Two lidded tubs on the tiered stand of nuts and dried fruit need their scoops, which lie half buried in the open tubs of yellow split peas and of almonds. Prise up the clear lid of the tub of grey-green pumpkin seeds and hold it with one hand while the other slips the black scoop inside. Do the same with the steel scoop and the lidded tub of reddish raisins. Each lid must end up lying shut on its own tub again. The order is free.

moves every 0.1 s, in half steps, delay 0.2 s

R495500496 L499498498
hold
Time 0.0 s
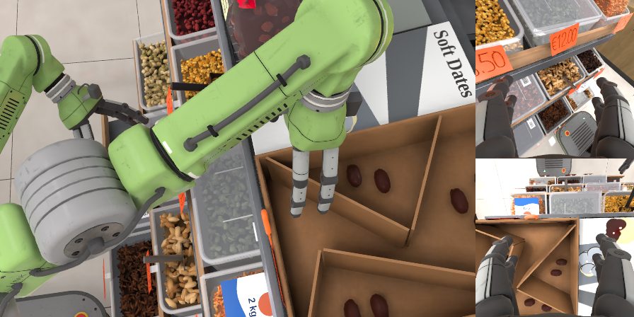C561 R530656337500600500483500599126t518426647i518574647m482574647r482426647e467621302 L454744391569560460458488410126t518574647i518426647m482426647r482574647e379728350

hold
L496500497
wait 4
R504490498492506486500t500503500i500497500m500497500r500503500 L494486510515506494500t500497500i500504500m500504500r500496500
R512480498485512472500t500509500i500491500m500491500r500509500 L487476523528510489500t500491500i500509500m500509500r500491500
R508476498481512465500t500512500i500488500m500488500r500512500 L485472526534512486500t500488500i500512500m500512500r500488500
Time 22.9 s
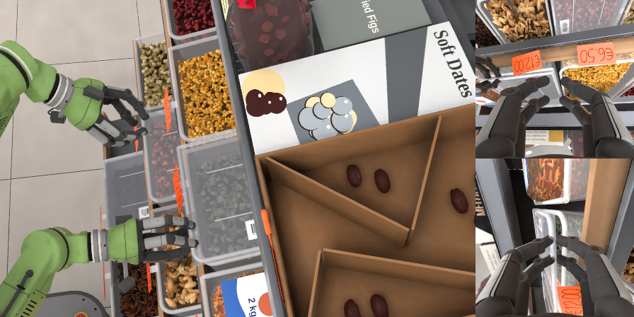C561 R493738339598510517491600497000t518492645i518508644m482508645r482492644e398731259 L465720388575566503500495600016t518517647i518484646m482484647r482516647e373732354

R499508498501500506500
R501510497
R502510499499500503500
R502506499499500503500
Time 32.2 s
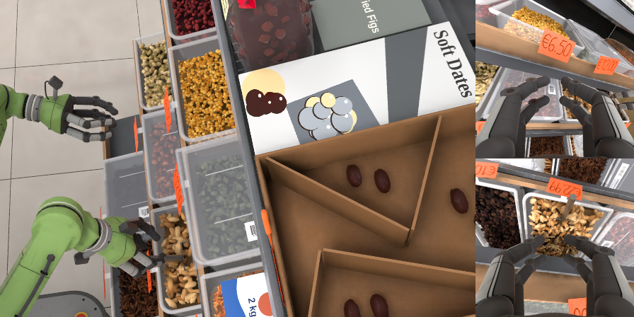C561 R474770344555583512469507595030t518477647i518523646m482522647r482477646e404732270 L445761414599513495501454411016t518517647i518484646m482484647r482516647e385724346

R514530534507516508500 L502548499435478497500
R506518519505510504500 L502552499435480497500
R501506506 L503554501437480498500
R497500499 L502558504440480498500
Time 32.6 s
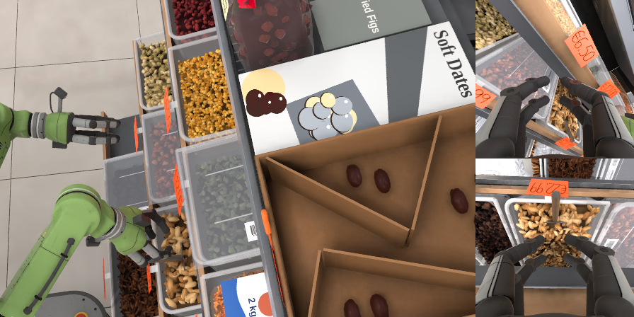C561 R476777351552585510480501598030t518477647i518523646m482522647r482477646e408732277 L445771415599511505512417446016t518517647i518484646m482484647r482516647e385725346

L501560506443480499500
L503562510445480500500
L503560514450482500500
L501538511470488500500
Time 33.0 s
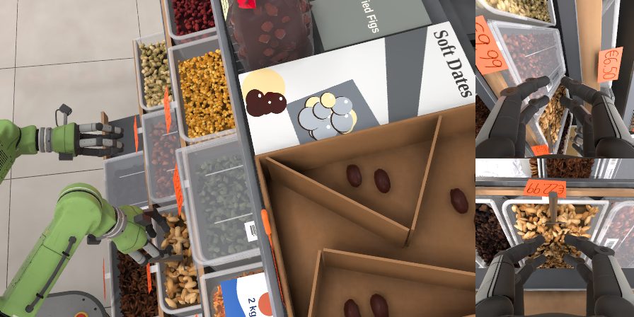C561 R476777351552585510480501598030t518477647i518523646m482522647r482477646e408732277 L446785417598513514515402489016t518517647i518484646m482484647r482516647e385728349

hold
L499500498
L498498496501500502500
hold
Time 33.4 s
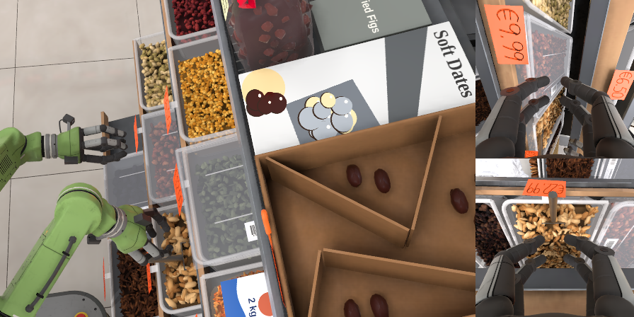C561 R476777351552585510479501598030t518477647i518523646m482522647r482477646e408732277 L446790419597515517515401503016t518517647i518484646m482484647r482516647e384729350

L499498498
hold
L500498500
R498500496
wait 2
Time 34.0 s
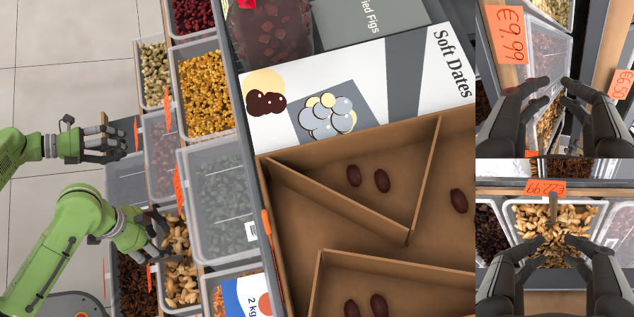C561 R476777351552585510479501598030t518477647i518523646m482522647r482477646e408732277 L446790419597516517516401503016t518517647i518484646m482484647r482516647e384729350

hold
R497504499e501508502 L500504500
R497516499e501522502 L500518500
R499532498e500536500 L499534498e500530504
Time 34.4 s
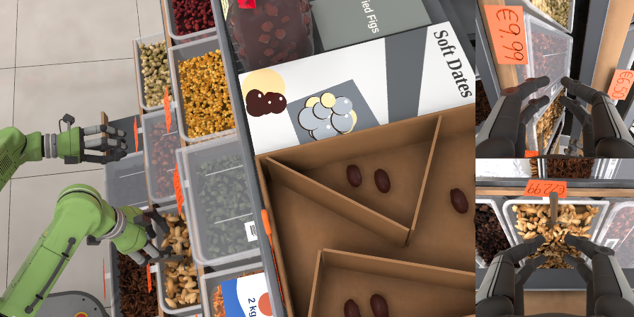C561 R476777351552585510479501598030t518477647i518523646m482522647r482477646e408732277 L446790419597516517516401502016t518517647i518484646m482484647r482516647e384729350

R500544500e501548502 L499544498e499542503
R500548500e501550502 L499546498e500548500
R499542498e500544500 L499542498e499544498
R499528498e500530500 L500528500e500532500
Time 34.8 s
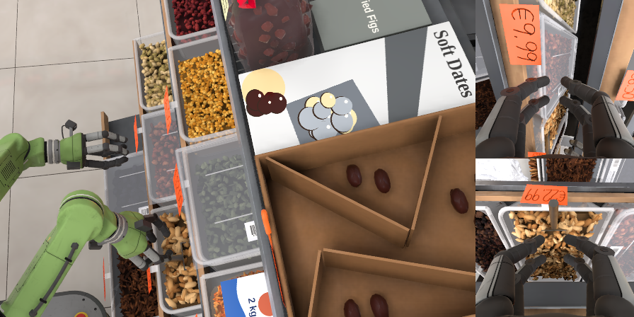C561 R476785351552585510479501598030t518477647i518523646m482522647r482477646e408739277 L447798418597516517515401503016t518517647i518484646m482484647r482516647e384735351

Re501512502
hold
hold
hold
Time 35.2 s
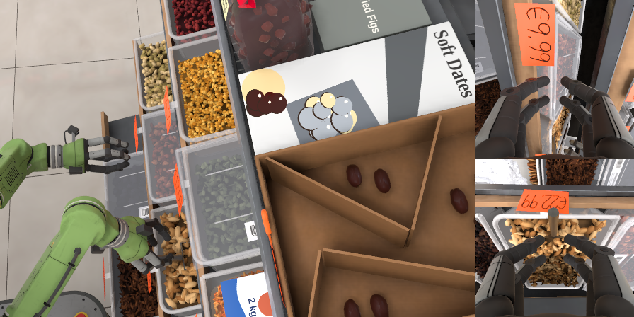C561 R476790351552585510479501598030t518477647i518523646m482522647r482477646e408746277 L447803419597516517516401502016t518517647i518484646m482484647r482516647e384742350

hold
R508512498 L499500498
R516524500500502500500
R519530501
R516526500501502502500
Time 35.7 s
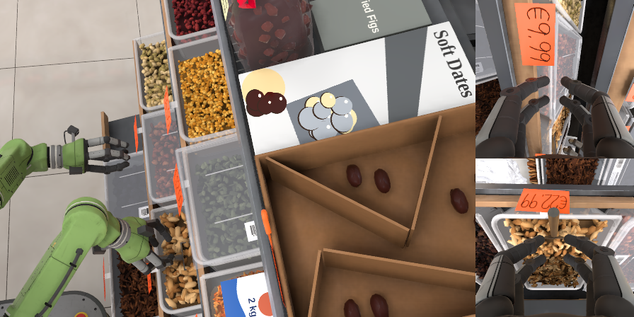C561 R477792351552585510480501598030t518477647i518523646m482522647r482477646e408746277 L447803418597516517516401503016t518517647i518484646m482484647r482516647e384742350

R510516497
hold
hold
hold
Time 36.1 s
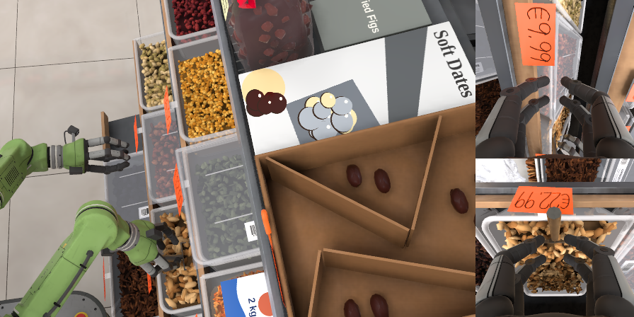C561 R480796351551585509481501598030t518477647i518523646m482522647r482477646e409747279 L447803418597516517516401503016t518517647i518484646m482484647r482516647e384742350

hold
R507512501 L527506504498500508500
R515526503 L552514508497500515500
R517530502 L554516507498500517500
R514524501 L544514506499500514500
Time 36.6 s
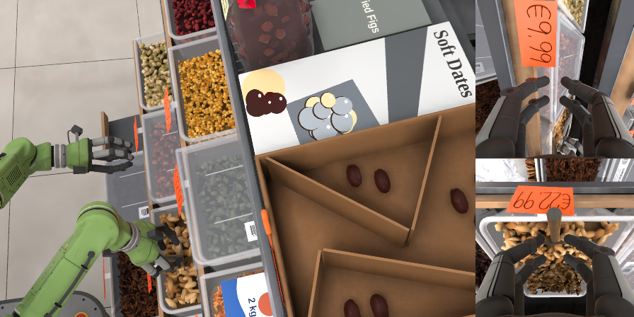C561 R482799351551585509481501598030t518477647i518523646m482522647r482477646e410747279 L452805419596521517521402504016t518517647i518484646m482484647r482516647e383742351

R510518501 L529512503
R507512501t500503500i500498500m500496500r500502500 L516508500
R504508498t500505500i500495500m500494500r500504500 L506506499
L501504497500500496500t500499500i500501500m500502500
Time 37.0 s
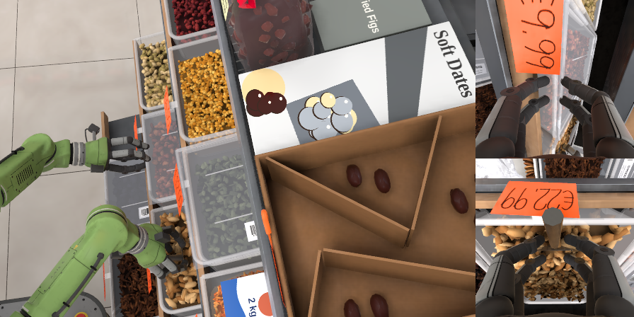C561 R485803352551585509481501598030t518477647i518523646m482522647r482477646e411748281 L459808421595527517527404505017t518517647i518484646m482484647r482517647e382742353

Rt500505500i500495500m500494499r500504500 L498506496501500486500t500494498i500506498m500507497r500492497
Rt500505500i500495500m500494499r500504500 L496508497504500473500t500492497i500508497m500509496r500489496
Rt500505500i500495500m500494500r500504500 L496508497505500468500m500508497
Rt500505500i500495500r500504500 L495508498507500467500m500505499
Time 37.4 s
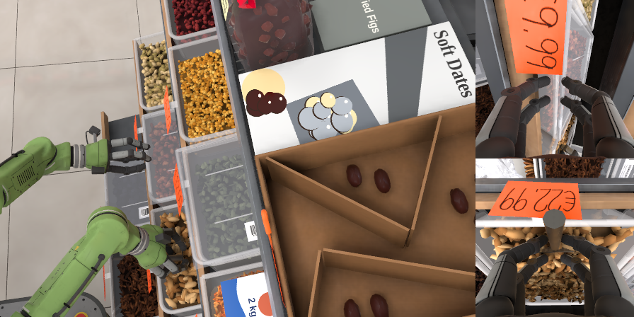C561 R485804352551585510481501598017t518484647i518517647m482515646r482482646e412748281 L459808420597517517516401503013t518517647i518487645m482487645r482517646e383745356

Rt500499500i500500499m500496500r500504500 L495504498505500475500m500502500
Rt500499500m500495500r500504500 L495502498502500483500
Ri500500499m500495500r500505500 L494498497501500488500t500494498i500503499m500504498r500491497
Rm500495500r500505500 L494498497501500490500t500494498i500504499m500505498r500491497
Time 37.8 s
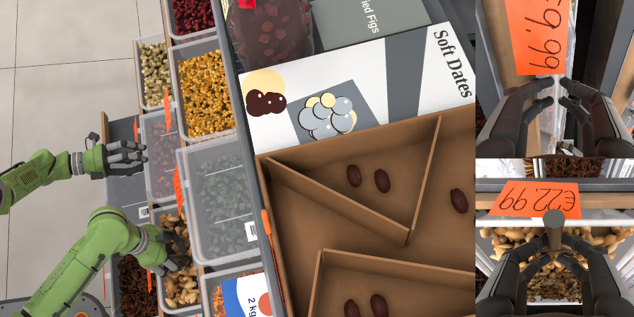C561 R485804352551585510481501598016t518485647i518516646m482510647r482486646e412748281 L458808421598497517497400500006t518514645i518492644m482491644r482513645e385750362

Ri500501501m500496500r500505500 L495496496t500494498i500505499m500506498r500491497
Rr500505500 L496496497502500495500t500494498i500506498m500507498r500490497
Rr500505500 Lt500494498i500508497m500509497
Rt500506498i500493498m500492497r500507497 Lt500494498i500510495m500511495r500490496
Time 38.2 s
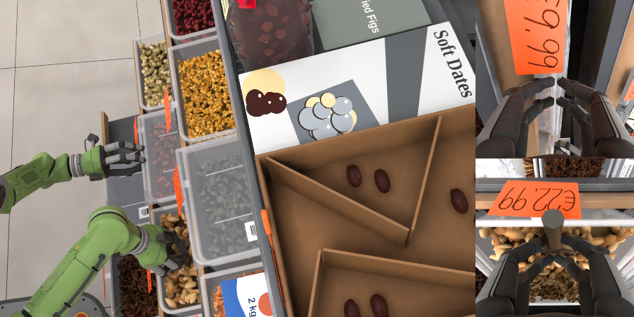C561 R485804352551585509481501598017t518484647i518517647m482506647r482491647e412748281 L457807420598492517492400499001t518510645i518493644m482493644r482509645e385751364

Rt500517493i500477490m500477487r500521488
Rt500502500i500498500m500498500r500503500
R499498498t500508497i500487495m500486493r500514494
Rt500516492i500475488m500474485r500526486
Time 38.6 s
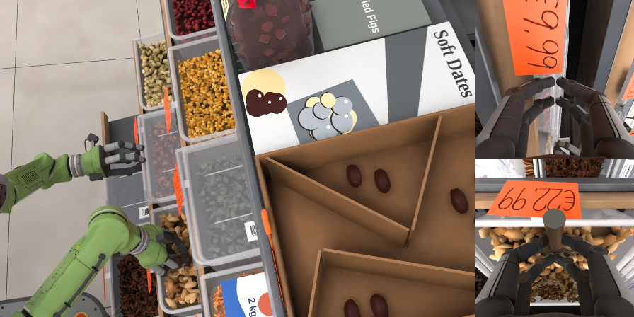C561 R485804352551585509481501598011t518488646i518515646m482504647r482494646e412748281 L457807420598491517491400499000t518509645i518493643m482493644r482509645e385752364

Rt500525486i500465479m500464474r500535475 L498498496
R499496498r500535475 Li500510495m500511495
Rt500524487i500466480m500464474r500536475
hold
Rt500518491i500473486m500471481r500528482
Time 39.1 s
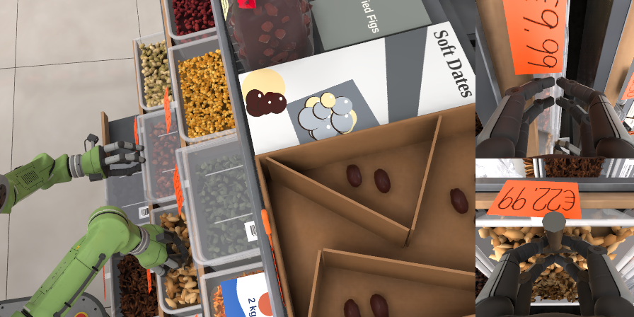C561 R485804352551585509481501598009t518489646i518513646m482504647r482495646e412748281 L457807420598491517491400499000t518509645i518493643m482494644r482509645e385752364

Rt500512495i500482492m500479489r500520490
R496494497t500511495i500483493m500480489r500519490 L496494497
R489486497500500504500 L494484497501500497500
R484480495499500510500m500480489 L495474498502500495500
R484478495498500513500t500513494i500480491m500478487r500521488 L498470501502500495500t500495498i500511494m500512494r500491496
R484476495498502513500 L504464503502502495500i500511495
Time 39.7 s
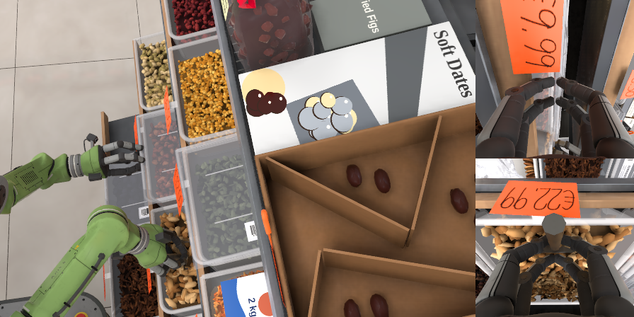C561 R484802352549586509481500598010t519488646i518514646m482504647r482494647e412747281 L457805420598490517490400499000t518509645i518493643m482494644r482509645e385751362

R481474494497502515500t500516493i500477489m500474485r500525486 L512454509502502495500
R478470494496500518500t500518491i500474487m500471482r500529483 L517448511502502495500
R474470494497500520500t500515492i500478487m500469479r500533479 L521448514502504495500
R469464494498500517500t500517490i500475485m500466475r500536476 L525450514503504494500
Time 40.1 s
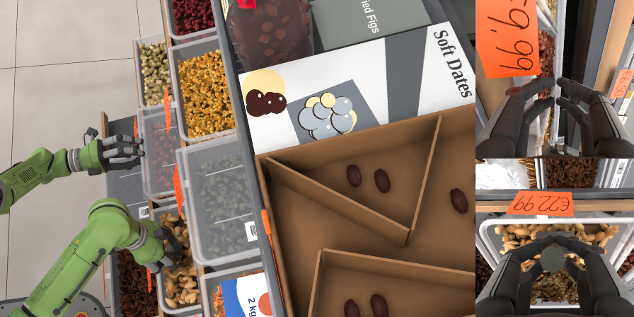C561 R481798351542591508482500598000t519494643i518506643m482504647r482494647e412745282 L458798421598487516487401498000t518510645i518494643m482494643r482510645e384750361

R467456493498500513500t500496503i500505504m500500499r500502500 L528452514502504495500
R466450491t500498503i500503504 L533456514502504495500
R464446492499500498500t500499503i500502503m500499500 L536458519503504496500
R461444491500500491500t500503501i500498501 L537460518503506496500e509492525
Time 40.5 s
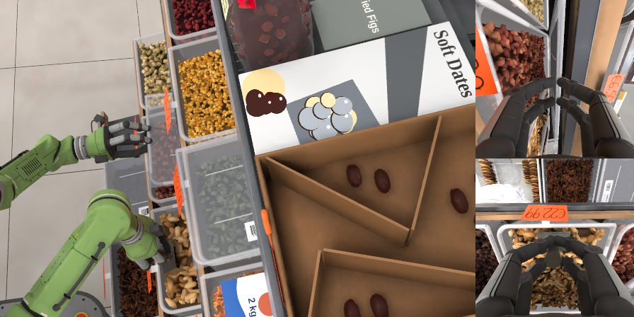C561 R474790350530595506481500598000t519494644i518505643m482505647r482494647e413742283 L464788424598483513483401497000t518510645i518495643m482495643r482510645e384748361

R461444491501500486500t500502499i500497499m500495498r500505498e487492489 L537460518503506496500e513490527
R468458492502500487500t500513494i500482491m500479489r500521490e480496479 L528468514m500509496r500489496e507496517
R483480493t500522487i500469480m500466478r500533478 Le503498510
Rt500526483i500464474m500461471r500539471
